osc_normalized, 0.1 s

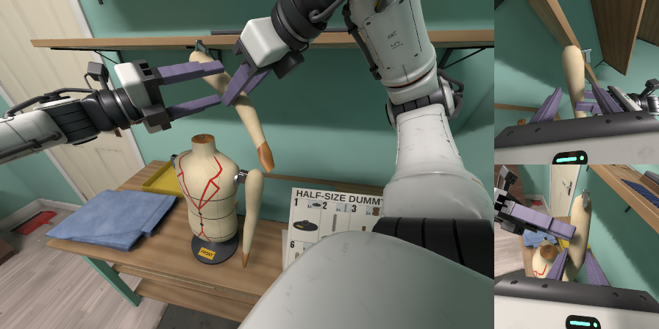R 417 -336 522, 77 -10 -63, 1 -98 18, 41. L 456 -311 541, -23 -96 13, -51 23 83, 75. Base. Head -47 33. Camera 131 -65 595, 57 -61 -55, -73 -68 0

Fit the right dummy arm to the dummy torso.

[0.000, 0.000, 0.000, 0.000, 0.000, 0.000, 0.52, -0.012, -0.046, 0.001, 0.000, 0.000, 0.000, -0.17, 0.000, 0.000, 0.000, 0.000, 0.000]
